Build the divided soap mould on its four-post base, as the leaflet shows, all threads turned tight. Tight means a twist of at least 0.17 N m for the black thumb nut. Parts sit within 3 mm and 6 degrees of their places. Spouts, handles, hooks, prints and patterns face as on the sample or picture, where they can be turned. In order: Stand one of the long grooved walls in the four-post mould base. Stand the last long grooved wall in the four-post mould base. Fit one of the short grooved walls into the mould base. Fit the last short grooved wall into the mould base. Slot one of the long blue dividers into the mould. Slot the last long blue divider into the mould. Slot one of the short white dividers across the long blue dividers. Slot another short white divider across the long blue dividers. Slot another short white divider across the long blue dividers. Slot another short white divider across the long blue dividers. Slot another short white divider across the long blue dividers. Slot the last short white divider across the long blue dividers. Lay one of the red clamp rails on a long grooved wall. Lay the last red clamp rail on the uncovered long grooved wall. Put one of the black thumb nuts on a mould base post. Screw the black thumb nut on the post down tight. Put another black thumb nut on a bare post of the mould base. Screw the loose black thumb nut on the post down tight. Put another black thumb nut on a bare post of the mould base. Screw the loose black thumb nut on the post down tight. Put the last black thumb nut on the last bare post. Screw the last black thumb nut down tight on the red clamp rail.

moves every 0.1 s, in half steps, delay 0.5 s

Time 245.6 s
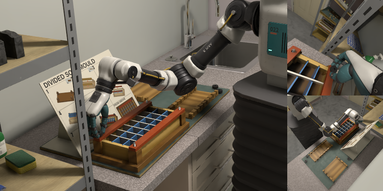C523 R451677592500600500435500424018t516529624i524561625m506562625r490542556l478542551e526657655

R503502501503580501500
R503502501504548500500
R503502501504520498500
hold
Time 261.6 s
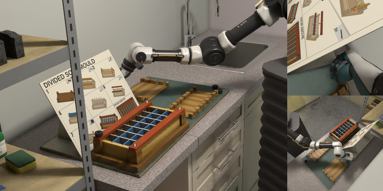C523 R459695702500600500404500474018t515528624i524560625m506563625r491540562l479539557e563647707

R560462473499460498500l500501498
R553466461499460498500r500501499
R547468453497460499500
R542468443497460499500
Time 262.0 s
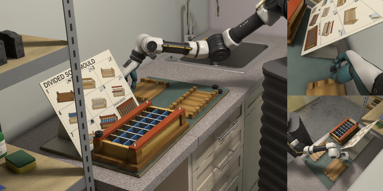C523 R472687706500600501413500450018t515528624i524560626m506562625r491540559l479540554e571649722

R536470440500462500500r500502499l500501499
R530472431500462500500
R524474426500460500500
R520476423499460498500
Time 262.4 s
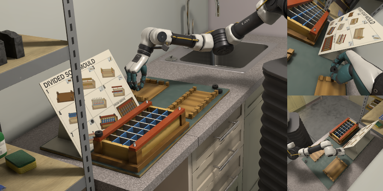C523 R484680700500600501430500428017t515529624i524560625m506562625r490541557l478541552e576646734

R516478423499462498500
R512480424500462500500
R508482426500460500500
R505484429500460500500
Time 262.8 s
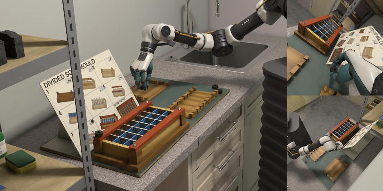C523 R491675688499600500452500412017t515529624i524560625m506562625r490543556l478542551e575647732

R502486436500462500500
R501488445500462500500
R501488453500462500500
R500492467500462500500
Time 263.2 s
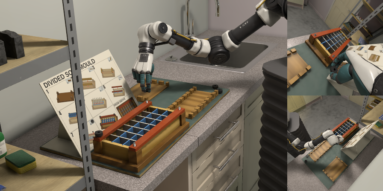C523 R493672675500600500474500403017t515529624i524560625m506562625r490543556l478542551e569650717

R500496480500466500500
R500504491500474500500
R503510497500486500500
R504512500
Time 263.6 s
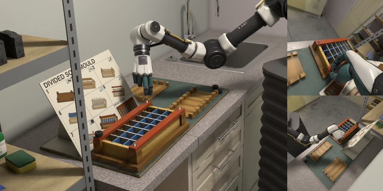C523 R493670662500600500502500400017t515529624i524560625m506562625r490543556l478542551e562648701

hold
hold
hold
R502502499
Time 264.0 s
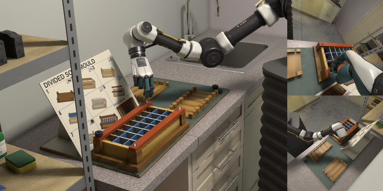C523 R493670657500600500527500404017t515529624i524560625m506562625r490543556l478542551e558644692

R500508500
R500510500
R502506499
R502502499
R501500497501500502500
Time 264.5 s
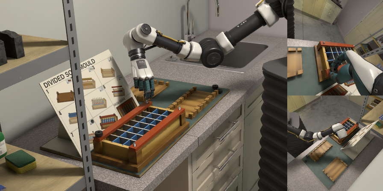C523 R493672657500600500528500404017t515529624i524560625m506562625r490543556l478542551e558644691

R502500499
hold
R503500501
R504502500
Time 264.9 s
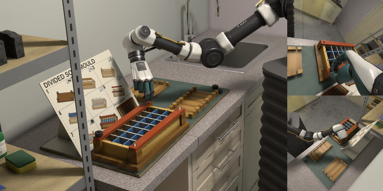C523 R492674657500600500528500404017t515529624i524560625m506562625r490543556l478542551e558644691

hold
hold
hold
hold
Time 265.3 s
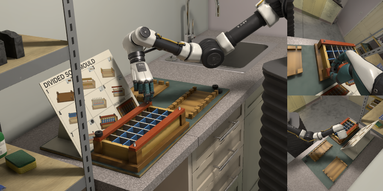C523 R492675657500600500527500404017t515529624i524560625m506562625r490543556l478542551e558644691

hold
R503496503
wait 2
R504496500500514500500t501512497i499493498m500493497
R504496500500534500500t501509498i500494498m500495498
R503496501502566499500t501507498i500495498
R503498501502592499500t502506499i499496499m500496498
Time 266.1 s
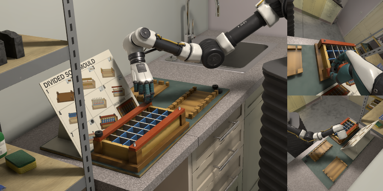C523 R492675657500600500528500404017t515529624i524560626m506563625r490543556l478542551e558644691

R504496500501606502500t502505499i499497499l501499501
R504496498499610503500t502504499r500500501
R502498499499610503500r500499502l501499502
R502498499500610500500t502503500m499495499
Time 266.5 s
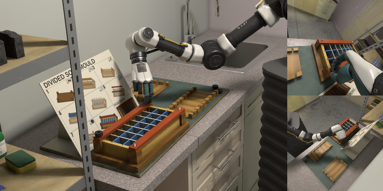C523 R492675657500600500512500401018t514529624i524560625m506563626r490543556l478542551e560647693

R502496499500612500500r500499502
R500496500500612500500t501503500i499496499l500500501
R500498500503610501500
R501498502503610501500t501503499r500500501l500499501
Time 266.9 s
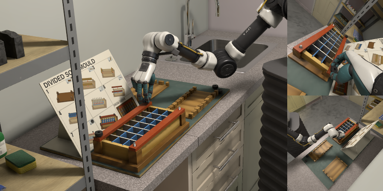C523 R492675657500600501452500412019t514529624i524561626m507565626r490543556l478541551e572658698

R503498501503610501500
R503498501502610499500m500497499
R503496501502608499500t500504499l500500501
R503496501503608501500r500500501
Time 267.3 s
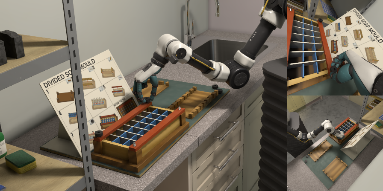C523 R492675657500600499402500480019t515528625i525561626m506564626r490542559l479541553e581665684

R503496503501596502500
R503496503501580502500t500503499i499498499m500498499
R505496502500538500500t500501500i500499500m500499500
R507494501500498500500t500499500i500502500m500502500r500500499
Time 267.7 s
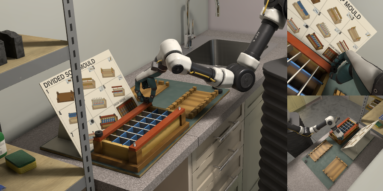C523 R491676657501600500415501553019t516528624i524561626m506563626r490542559l478540554e582662666

R507494501500462500500t500497500i500504500m500504500
R505494502500438500500t500495500i500506500m500506500
R503496501500412500500t499495500i500509500m500506500r500500502l500500502
R502496499500392500500t499499500i500506500r500499504
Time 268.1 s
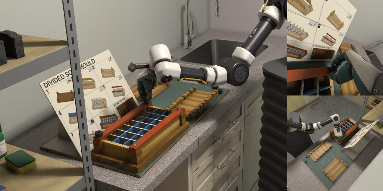C523 R491676657500600500458500591019t516527624i524560625m506563625r490542560l478540555e575653658

R501496497500382500500t499502500r500499505
R501496497501382502500i499500500r500499503l500500502
R501496497499384503500r500500502
R504496498498386501500r500500502l501499503
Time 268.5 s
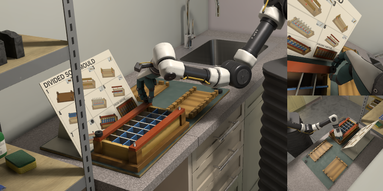C523 R492675658500600500437500578029t516523624i524566626m506567626r490542560l478540555e577656660

R504494498500386500500l501499502
R503494497500386500500
R503494497497384499500
R503496497497384499500
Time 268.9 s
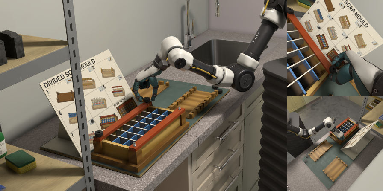C523 R492676658500600501400500508032t515524625i524570626m506570625r490540565l478540557e583665672

R502496499499382498500
R502494499499384498500t500504500i500496500m500496500
R504492498499394498500t500505500i500494500m500495500
R504494498497414499500t500505500i500494500m500495500
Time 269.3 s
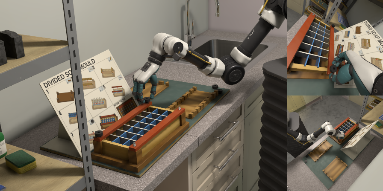C523 R492675657499600502424501434031t515524625i523570626m506570625r490540566l479539560e578664691

R505496498497448499500t500505500i500494500m500495500
R504494500500478500500t500499500i500494500m500495500
Rt500502499i500498499m500499499
Rt500506499i500498499m500499499r500500498l500500498
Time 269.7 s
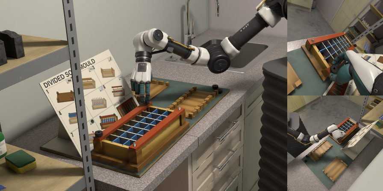C523 R492675657500600501496501400027t515526625i523568626m506568626r490540566l479539560e565652697

Rt500506499r500500497
R502496499500512500500t500506499m500497499l500500497
R502496499500542500500i499497499m500496499r500500497
R502496499500574500500l500501498
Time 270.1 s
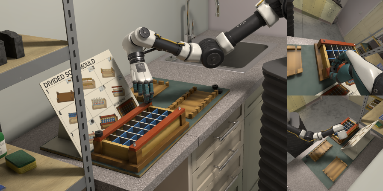C523 R492675657500600500528500404021t515527625i524563626m506564626r490540566l479539560e558644691

R503496501501600502500r499501498
R503498501501614502500
R502498499499618503500
R502496499498618501500
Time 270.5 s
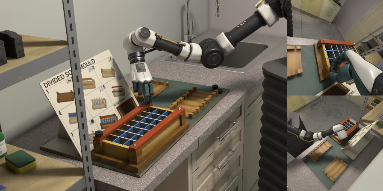C523 R492675657500600500522500402020t515529625i524563626m506565626r491540564l479539557e558644691

R502496499500616500500
R500496500500614500500
R501496502503614501500
R502496504503616501500
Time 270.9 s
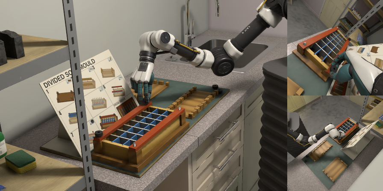C523 R492675657500600501454501411020t515530624i524564626m506565626r490541561l478540556e569656698

R503496503503616501500
R503496503503618501500
R503496503502620499500
R503496503502614499500
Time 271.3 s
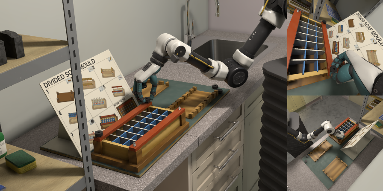C523 R492675657500600499404500472020t516529625i524563626m506564626r490541561l478540556e580665687

R503496503503604501500
R503496503503582501500t500503499i500498500m500498499
R503496503501538502500t500501500i500499500m500499500
R503496503500496500500t500499500i500502500m500502500
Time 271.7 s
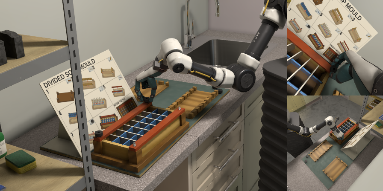C523 R492675657500600500414500550020t516529625i524563626m506564626r490541561l478540556e583663667

R505496502500460500500t500498500i500505500m500504500
R503496501500434500500t500496500i500507500m500507500
R502498499500408500500t498496499m500505500r500500502l500500502
R502498499500390500500r500499503
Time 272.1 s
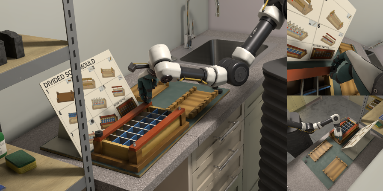C523 R491675657500600500462500592020t516528625i524563626m506564626r490541561l478540556e575653658

R502496499500384500500t499500500
R502494499500382500500r500500502l500500501
R501496497498382501500t500501500r500500502l500500501
R503496497498384501500
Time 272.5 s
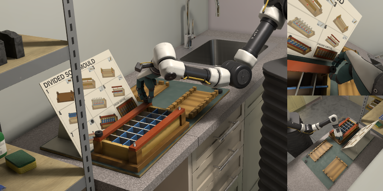C523 R492675658500600500435500576029t517524625i524568626m506569626r490541561l478540556e578656660

R503496497498386501500
R503494497498386501500
R504494498497386499500l501499501
R504494498499382498500
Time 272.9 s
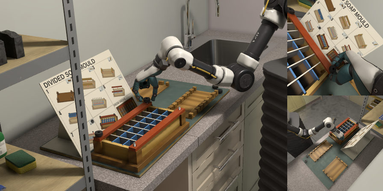C523 R492675658501600501400501506032t515523625i524570626m506570626r490540565l478540558e583665672

R504496498499380498500
R503494497497382499500t500504500i500494500m500495500
R503494497497398499500t500505500m500494500
R504494498497418499500i500494500m500494500
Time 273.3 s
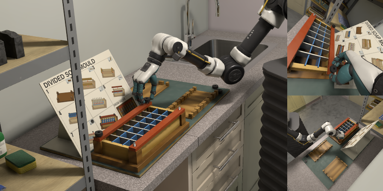C523 R492676657500600501426501433031t515524624i524570626m506570626r490540566l478540558e578663692

R504494498500450500500t500504500i500494500m500494500
R504494500500480500500t499499500i500498500m500494500
Rt500503499i499497499m500498499r500500499
Rt500505499r500500497l500500498
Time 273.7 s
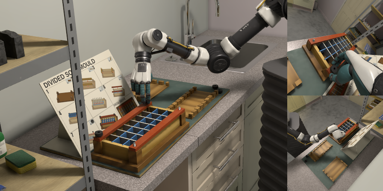C523 R492676657500600501488501401030t515524624i524569626m506569626r490540566l479539559e565652697

hold
R503496501500516500500t500504499r500500497l501500497
R503496501500546500500r500501498l501501498
R503496501501576502500r500501498
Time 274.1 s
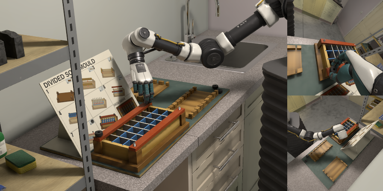C523 R492675657500600500528500404021t516527625i524563626m506562626r490540566l479539559e558644690

R503496501501600502500l500501499
R502496499500614500500
R502496499498620501500t501502500m500497499r500500499
R502496499499620503500i500496499
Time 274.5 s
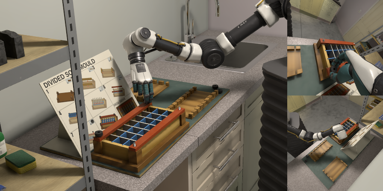C523 R492676657500600500520500402020t515529624i524564626m506564626r490540563l479539557e559645691

R502496499501616502500
R502496499500614500500i499496499
R503496501502614499500
R503496503503614501500
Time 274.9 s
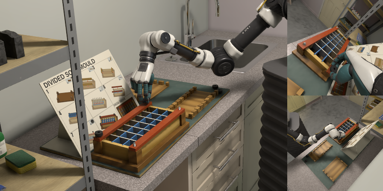C523 R492676657501600500453501412021t515529624i524565626m506565626r490541561l479540555e569656699

R503496503503616501500
R503496503503618501500t500503499m500498499
R503496503502618499500
R503496501502616499500
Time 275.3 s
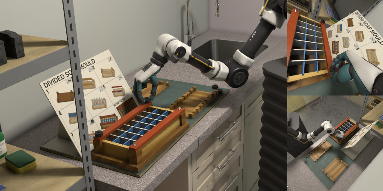C523 R492676657500600499403500474020t515528624i524564626m506564626r490541561l479540555e581665686

R503496501503602501500
R503494503503578501500t500503500i500498500m500499500
R505494502501534502500t500501500i500501500m500501500
R503496501500492500500t500499500i500502500m500502500
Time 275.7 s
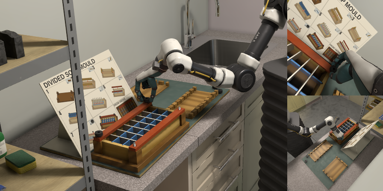C523 R492676657500600499414501552020t516528624i524564626m506563625r490541561l479540555e583663667

R503498501500458500500t501498500i500505500m500505500
R503496501500432500500t500496500i500505500m500505500
R504496498500408500500
R501496497500390500500t500499500i500503500m500503500r500500501l500500501
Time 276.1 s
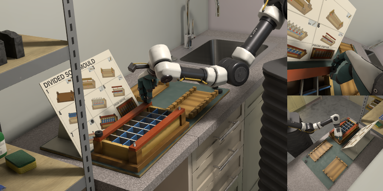C523 R492676657500600500462500592021t515527625i524563626m506562625r490541561l479540555e575653658

R501496497500382500500t499501500r500500502l500500502
R502496499500382500500i500501500r500499503
R502496499500384500500r500499503l500500502
R503496497498386501500r500500502
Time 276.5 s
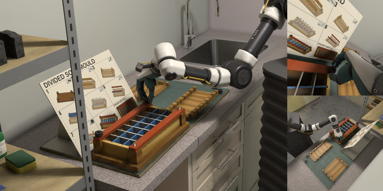C523 R492676658500600500434500575029t516524625i524568626m506567625r490541561l479540555e578657660

R503496497498384501500r500500502
R504496498498386501500l500499501
R504496498499386498500
R504496498499382498500
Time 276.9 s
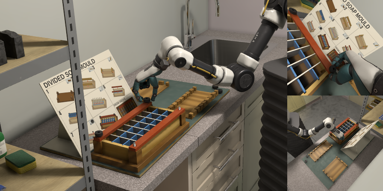C523 R492676658501600501400501504031t515524625i524570626m506570625r490540563l478540557e583665673

R503494497499380498500l501500501
R502494499497384499500t500506500i500494500m500495500
R502494499497400499500l501500501
R504494498499420498500t500506500i500493500
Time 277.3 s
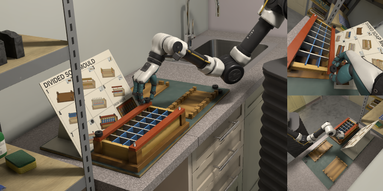C523 R492676658499600501427500432031t515524625i524570626m506570625r490540566l478540558e578663693

R505494498500454500500t500505500i500493500m500495500
R505494498500482500500t500500499i500493499m500495500
Rt500503499i500497499m500499500
Rt500508498i499497499m500499499r500500499l500500499
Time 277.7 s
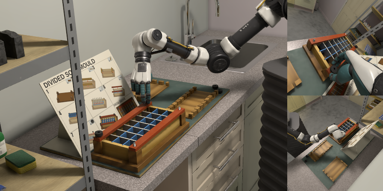C523 R492676657499600501500501400025t515527625i524567626m506567625r490540566l479540559e565652696

Rr500500497l500500497
R503496501500518500500
R502496499500548500500i499496499r500500497
R502496499501580502500r500501498l500500498
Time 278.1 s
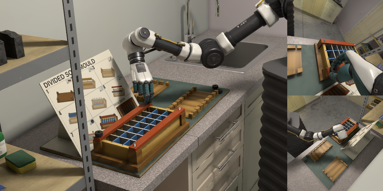C523 R492675657500600500527500404020t515528625i524562626m506564626r490540566l479539560e558644691

R503498501501604502500
R502498499501614502500
R502498499498618501500
R500496500498618501500t502505499m500496499r500501499
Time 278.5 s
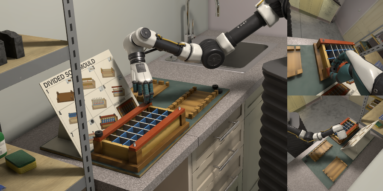C523 R492676657500600500520500402020t514529625i524563626m506565625r490540563l479540557e559645691

R500496500500616500500
R500498500500616500500
R501496502503614501500
R502496504503616501500
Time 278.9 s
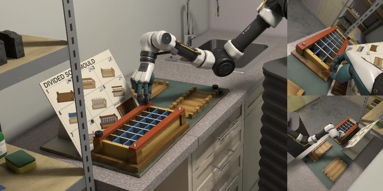C523 R492676657500600501450501413020t514530625i524563626m506565626r490541562l479540555e570657698

R503496503503616501500
R503498503502618499500
R503496503502620499500
R503496503503614501500
